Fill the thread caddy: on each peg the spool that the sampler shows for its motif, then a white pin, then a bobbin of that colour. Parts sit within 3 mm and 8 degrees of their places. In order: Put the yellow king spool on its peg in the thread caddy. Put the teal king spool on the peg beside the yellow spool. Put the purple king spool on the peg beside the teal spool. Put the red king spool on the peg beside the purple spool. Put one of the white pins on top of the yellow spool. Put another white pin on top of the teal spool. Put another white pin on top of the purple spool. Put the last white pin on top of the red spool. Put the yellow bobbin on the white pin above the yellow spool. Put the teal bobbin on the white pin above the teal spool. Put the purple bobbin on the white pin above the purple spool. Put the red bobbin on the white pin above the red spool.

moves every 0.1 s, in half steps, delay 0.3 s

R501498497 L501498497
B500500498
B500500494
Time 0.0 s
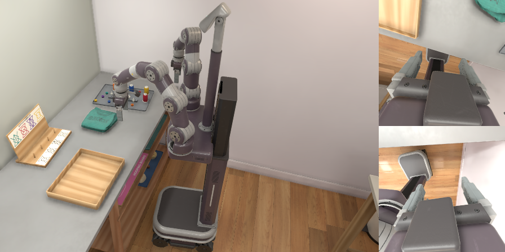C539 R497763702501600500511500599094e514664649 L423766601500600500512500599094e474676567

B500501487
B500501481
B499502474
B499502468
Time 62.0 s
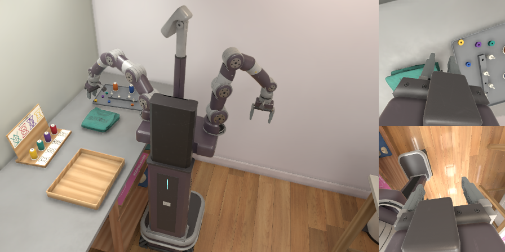C539 R616763600500600499597500477094e562664590 L353803699474594521562500579034e410705652

L557502601506522503500
L555518596505522504500
L549534585504520503500
L532544555503514501500
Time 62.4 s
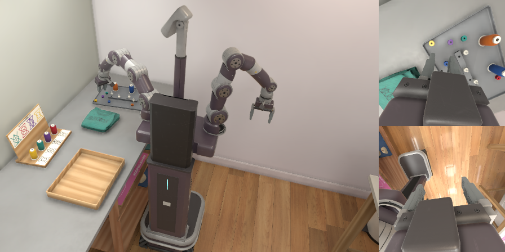C539 R616763600500600499597500477094e562664590 L365803721476593527575500567034e416709662

L514544526
L504528507
hold
hold
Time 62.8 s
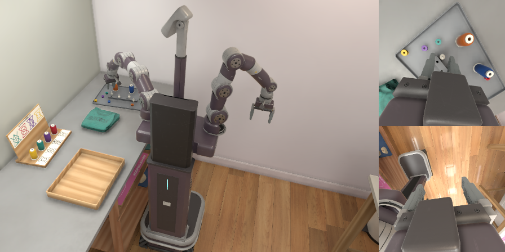C539 R616763600499600499597500477094e562664590 L375810739478592532583500556034e420721672

hold
hold
hold
hold
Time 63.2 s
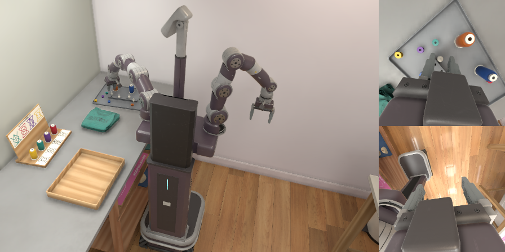C539 R616763600499600499597500477094e562664590 L376813739478592533583500555034e420722672

L500498496
hold
hold
L499496498
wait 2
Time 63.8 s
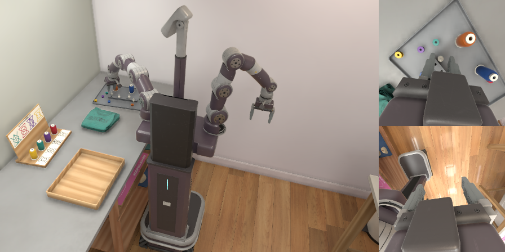C539 R616763600499600499597500477094e562664590 L375813739478592533583500555034e420721672

L502508499
L502518499
L501526497
L501528497
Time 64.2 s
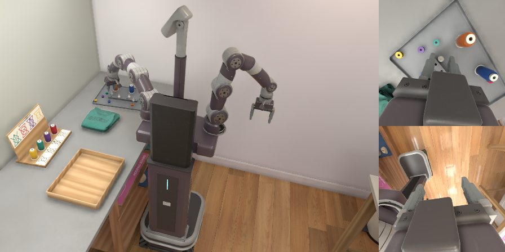C539 R616763600499600499597500477094e562664590 L375813739478592533583500555034e420721672

L501524497
L502520499
L502510499
L501506497
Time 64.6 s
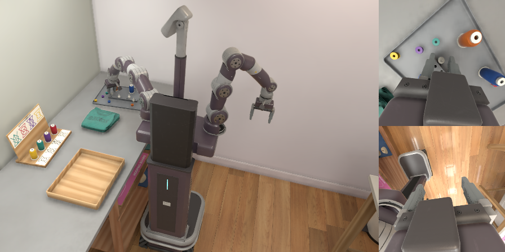C539 R616763600499600499597500477094e562664590 L375819739478592533583500555034e419725673

hold
hold
L502496499500500500479
hold
